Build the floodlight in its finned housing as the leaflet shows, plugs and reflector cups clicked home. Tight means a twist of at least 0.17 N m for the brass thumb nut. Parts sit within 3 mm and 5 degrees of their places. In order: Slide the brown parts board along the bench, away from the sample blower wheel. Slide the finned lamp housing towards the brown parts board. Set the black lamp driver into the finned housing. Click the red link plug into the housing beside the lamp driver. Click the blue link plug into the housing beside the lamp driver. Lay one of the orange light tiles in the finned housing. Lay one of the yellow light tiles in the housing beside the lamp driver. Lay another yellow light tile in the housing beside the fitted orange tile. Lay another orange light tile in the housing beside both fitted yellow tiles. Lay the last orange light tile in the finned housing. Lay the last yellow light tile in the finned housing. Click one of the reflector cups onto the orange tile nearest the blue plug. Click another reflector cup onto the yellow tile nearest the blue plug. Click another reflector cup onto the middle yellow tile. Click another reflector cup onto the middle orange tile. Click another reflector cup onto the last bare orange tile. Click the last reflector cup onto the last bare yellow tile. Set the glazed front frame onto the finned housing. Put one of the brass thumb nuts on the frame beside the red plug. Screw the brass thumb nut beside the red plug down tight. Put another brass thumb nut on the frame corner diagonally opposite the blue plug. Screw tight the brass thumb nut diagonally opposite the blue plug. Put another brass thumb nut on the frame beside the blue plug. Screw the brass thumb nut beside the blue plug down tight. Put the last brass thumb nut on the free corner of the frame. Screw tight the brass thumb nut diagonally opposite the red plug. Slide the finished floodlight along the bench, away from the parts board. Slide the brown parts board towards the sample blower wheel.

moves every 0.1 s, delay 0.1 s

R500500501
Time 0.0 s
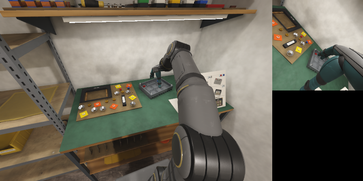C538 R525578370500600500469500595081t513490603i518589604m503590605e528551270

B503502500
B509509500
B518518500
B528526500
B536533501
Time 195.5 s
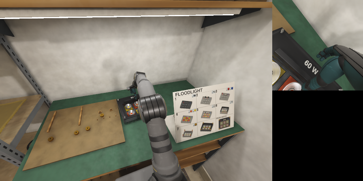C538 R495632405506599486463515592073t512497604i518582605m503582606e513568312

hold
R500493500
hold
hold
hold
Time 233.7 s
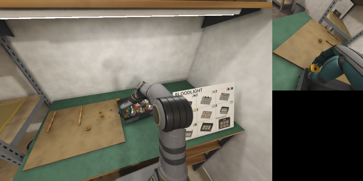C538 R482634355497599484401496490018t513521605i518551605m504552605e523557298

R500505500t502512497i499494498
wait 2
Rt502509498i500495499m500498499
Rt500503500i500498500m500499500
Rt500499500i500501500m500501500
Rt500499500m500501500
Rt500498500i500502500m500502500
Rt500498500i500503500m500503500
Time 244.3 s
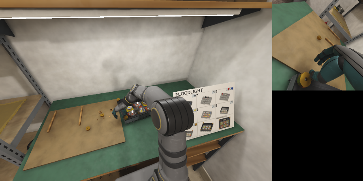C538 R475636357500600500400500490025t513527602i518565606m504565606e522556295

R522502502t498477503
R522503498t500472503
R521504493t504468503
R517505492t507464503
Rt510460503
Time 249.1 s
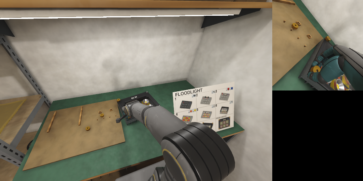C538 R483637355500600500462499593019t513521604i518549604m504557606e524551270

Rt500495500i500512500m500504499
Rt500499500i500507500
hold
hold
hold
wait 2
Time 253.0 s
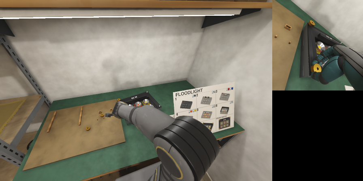C538 R485637355500600499525501597014t507526603i521549604m504557605e522551273

R504499502502538499500t512532483i495483491e513509548
R505499501501529500500t514531485i495484493m500485494
Rt517529486i496487493m500486494
Rt519527489i499488495m500487495
R505499499500504499500t521524490i501491496m500491496
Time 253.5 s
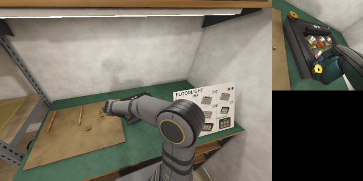C538 R485637355500600500559500581014t501526602i517548603m503557605e526553288

Rt522522492i500493497m500489496
Rt520520493i498494498
Rt509521492i498490497m501484495
Rt495514494i499488495m501488496
Rt494510496m501489497
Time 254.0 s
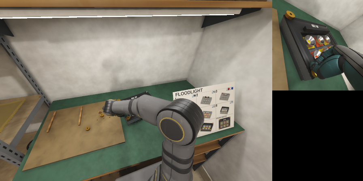C538 R485637355501600501561499579000t523541598i517545603m503554605e525554289

Rt493505499i500492497m501491498
Rt494504499
Rt493497501i499498499m501497498
Rt491483504i500511501m501507499
Rt491471505i501521502m500515500
Rt491469505i500521501m500516500
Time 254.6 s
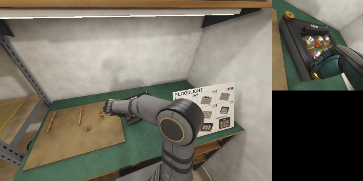C538 R485637356501600501561499579005t520536601i518551604m504556605e525554289

Rt493474501m500510500
Rt498490500
Rt500498500i500502500
R500498500t501503500
R497490501
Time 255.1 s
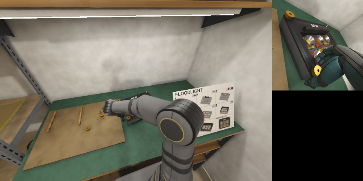C538 R485637355501600500561499579049t512508604i518569605m503569605e525554289

R492480503500499501500
R474477508500494501500
R454481513500487501500
R435489516499479500500
R424496516499473500500
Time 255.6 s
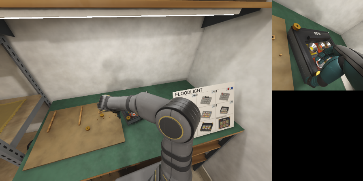C538 R476630358500600500555499584047t513510604i518569605m503569605e525554291

R419503508500469500500e478526545
R418509498500466500500e475526537
R420514483500465501500e473523527
R423518471500465501500e472520519
R429521463500468501500e471518513
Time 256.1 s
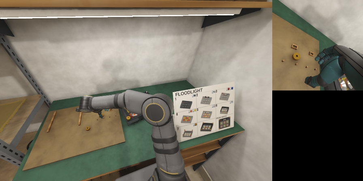C538 R445632358501600499516500599047t513510604i518569605m503569605e517563307

R436524460500472501500e470518510
R450525466500479501500e474517508
R465524475500486501500
R481518485500492501500
R491510493
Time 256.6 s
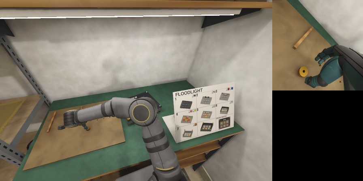C538 R424641345501600500484500599047t513510604i518569605m503569605e506571312

hold
hold
hold
hold
R502507500t500505500i500495500m500495500
R502514500
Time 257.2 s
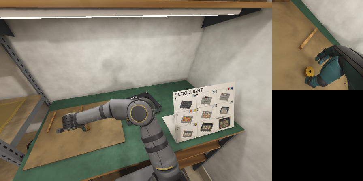C538 R423643344500600500482500598047t513510604i518569605m503569605e504572312

R502519500t500505500i500495500m500495500
R502519500t500504500i500495500m500495500
R501513501t500504500i500495500m500495500
R501507501t500504500i500495500m500495500
Rt500504500i500496500m500495500
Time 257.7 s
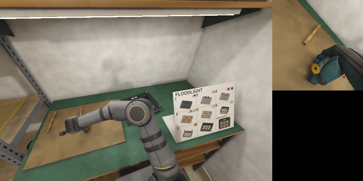C538 R423650344500600500482500598031t513517604i518561605m504561605e503573313

Rt500504500i500496500m500495500
Rt500504500i500496500m500495500
Rt500504500i500495500m500495500
Rt500504500i500495500m500495500
R501498500t499500500i500495500m500500499
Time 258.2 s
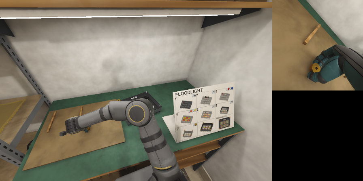C538 R423650344500600500482500598021t513521605i518555605m504554606e503574313

R501488500t500503499i500499499m500499499
R502475502t500508498i500498499m500498499
R508460510500502501500t501512497i499496498m500496499
R517451520500504500500t501508498m500497499e520485494
R530453536500506500500m500496499e527486497
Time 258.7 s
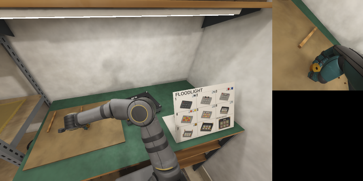C538 R424642345500600500483500599018t513523604i518554605m503554605e505571312

R541462549500507500500t500508498i500495499
R549474559500508500500t500510498i500494499m500496499
R554482564500509500500
R556487566500510500500i500494498m500495498e527500507
R558489566500511500500t501510497e525504509
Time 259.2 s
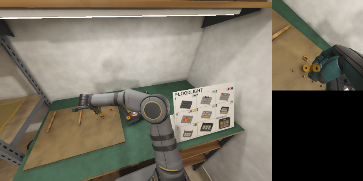C538 R440630365500600500493500600018t513523604i518553605m503554606e516567311

R560492564500512500500t500507499i500496499m501496499e523506510
R563493561500512500500t500507498m501497499e522506509
R566494558501512500500e522506508
R568495554501512500500e522506507
R571496550501512500500e523506507
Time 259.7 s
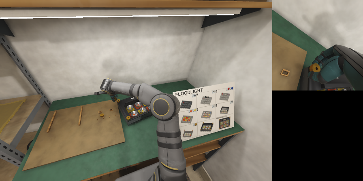C538 R464627389500600499509501600019t513522604i518553605m504554606e525569315

R574497547500511500500
R576498543500511500500
R578498540500511499500
R579499537500510499500
R579500536500510500500e524513507
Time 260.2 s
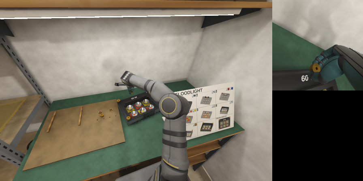C538 R493626407500600499524501597019t513522604i518553605m504554606e534571317

R577502534500509500500e523516508
R572504531501508500500e520518510
R557508525
R540511517
R523510510500502499500
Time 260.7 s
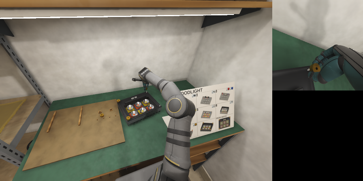C538 R520627419500600500534500594019t513522604i518553605m504554606e542577320

hold
hold
hold
hold
hold
R495502501501500499500
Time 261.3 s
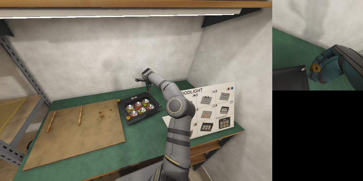C538 R524629421501600500535500594019t513522604i518553605m504554606e543579321

R490505503501500498500
R489509503
R492512503
R496512501500500499500
R498511501
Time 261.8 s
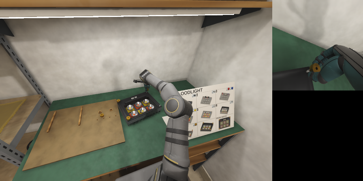C538 R521632422502600500535499594019t513522604i518553605m504554606e541580323

R499509500
R500508500
Rt501507499
hold
hold
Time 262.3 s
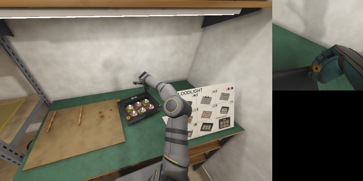C538 R521636422503600500535499594019t513522604i518553605m504554606e541581323

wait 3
R499500500
hold
hold
Rt501506499i499497499
Rt500502500i500499500m500499500
Rt500499500i500501500m500501500
Rt500499500i500501500m500501500
Rt500498500i500502500m500502500
Rt500497500i500503500m500502500
Rt500494500i500507500m500507500
Rt500492500i500510500m500510500
Rt500495500
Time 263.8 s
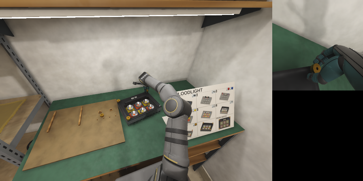C538 R520636422503600500535499594030t513517605i518559606m504560606e541581323

Ri500504500
Rm500501500
Rm500500499
hold
R503499503500500502500
R505498507500500503500
R502498512500500503500
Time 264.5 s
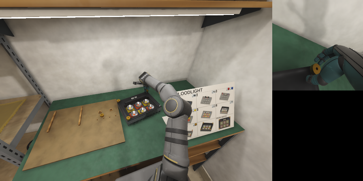C538 R521636422502600500535499594039t513513605i518565606m503566605e541581323

R498499515
R496499516
R498500516
R503500516
R508500514500500500500t500506499
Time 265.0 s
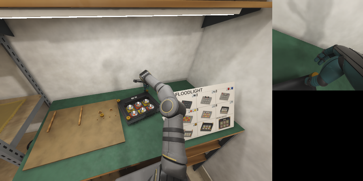C538 R520635428500600500535500594045t513508605i518565606m503566605e538586327

R512500510t499508499
R516500505t497508499
R517500499t495507499
R517500494t492506500
R514500490t489502500
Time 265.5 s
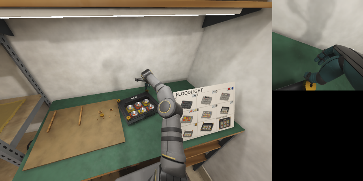C538 R524635430499600500535500594034t520518604i518565606m503566605e537590329

R509501486t488496501
R501502485t489490501
R494501486t493488501
R489501490t498487501e505492495
R486500494t502488501e500497499
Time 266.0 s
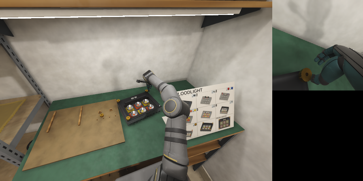C538 R525636426500600500535500594034t505518604i518565606m503566605e541585326

R485500500t505491501
R486500505t507494500
R489500510t508498500
R494500513t509502500
R500500514t508506501
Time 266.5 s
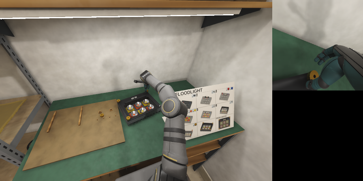C538 R521636427500600500535500594049t509504604i518565606m503566605e540586327

R506500513t506509501
R511500509t503511500
R514500505t500511500
R516500499t497510499
R516500495t494508500
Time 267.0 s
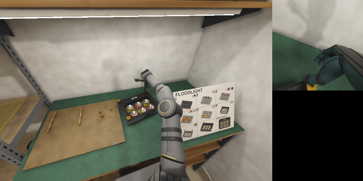C538 R523636431499600500535500594041t521512604i518565606m503566605e537590329

R513500490t492505500
R509501486t490499500
R502502485t488494501
R496502485t488488501
R489502488t490483502
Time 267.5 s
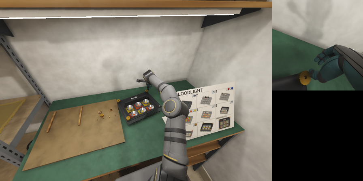C538 R526636427500600500535500594025t513528602i518565606m503566605e541586326

R485502493t496481502
R484501499t501483501
R486500505t505488501
R490500510t508494501
R494500513t508499501
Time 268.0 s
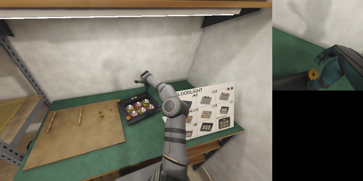C538 R521636426500600500535500594048t506505604i518565606m503566605e540584326

R501500513t507503501
R506500512t506507501
R511500509t504510500
R514500506t501513500
R516500500t498514500
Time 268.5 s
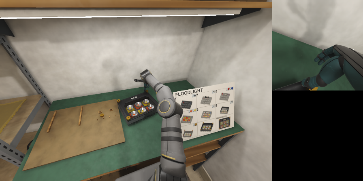C538 R522636430499600500535500594049t518503604i518565606m503566605e537589329

R516500495t494513500
R514500490t492511499
R511501487t487507499
R505501485t485499500e515488490
R498502485t485491501
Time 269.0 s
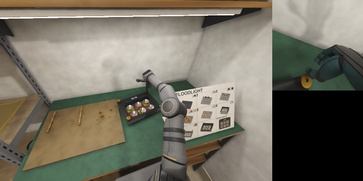C538 R526636428500600501536500593025t520528602i518565606m503566605e540587327

R491502488t488485502
R486502493t493482502
R484501499t498482502
R485501505t503485502
R489500510t507491502
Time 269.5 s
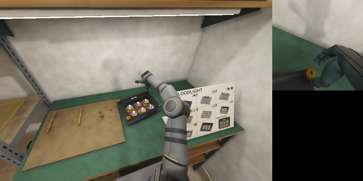C538 R523636425500600500535500594041t501512603i518565606m503566605e541584325

R493500513t510496501
R500500514t511502501
R505501513t510507501
R511501509t507511501
R514501505t503513500
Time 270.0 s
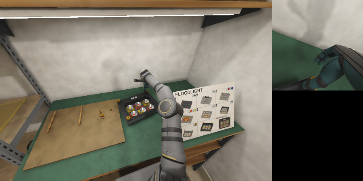C538 R521636430500600500535500594052t515501604i518565606m503566605e537589329

R516500500t499514500
R516500495t495513499
R514500491t493511500
R511501487t488507500
R505501485t486500500
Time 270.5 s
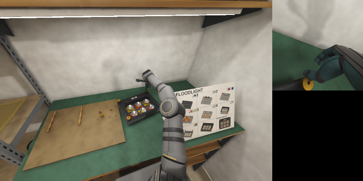C538 R525636429499600500535500594031t525522603i518565606m503566605e539588328

R499502485t484493501
R496502488t486486502
Rt491481502
R496502496t497480502
Rt501483501
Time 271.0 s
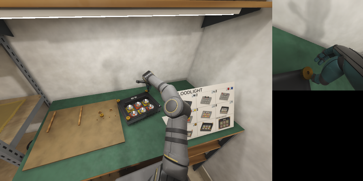C538 R525636425500600500535500594034t505519603i518565606m503566605e542584325

Rt504489501
Rt506498501
Rt506505501
R495500499
R490500499t503506500
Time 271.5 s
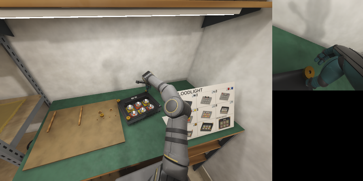C538 R525636425500600500535500594045t510508605i518565606m503566605e542584325

R487500503t503506500
R486500507t505506500
R490500511t506507499
R494500514t506508499
R501500515t504509499
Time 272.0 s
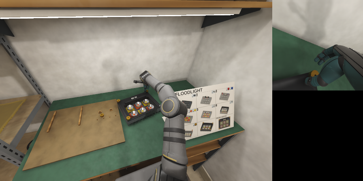C538 R520636427500600500535500594043t513509605i518565606m503566605e539585326

R507500513t501508499
R511500509
R514500504t498503500
R515500499t496502500
R515500494t494500501
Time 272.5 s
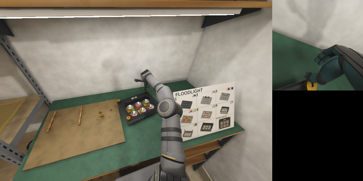C538 R523636430500600500535500594034t519518604i518565606m503566605e537590329

R511500490t493497501
R508501486t491493501e517487490
R507501483t491488501
R505502481t491484501
R498502482t493480502
